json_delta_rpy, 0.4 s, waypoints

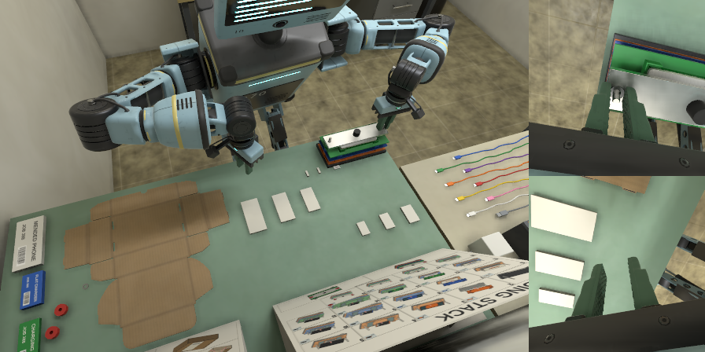R 378 -178 136, 0 0 -100, -91 -41 0, 26. L 367 314 93, 0 0 -100, -8 -100 0, 15. Base. Camera 849 -302 867, -49 19 -85, 37 93 0

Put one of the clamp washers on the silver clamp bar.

{"left": {"position": {"x": -0.1, "y": 0.0, "z": -0.1}, "grip": 0.27}, "base": {"forward": 0.1, "left": 0.2, "turn_left": 0.0}}
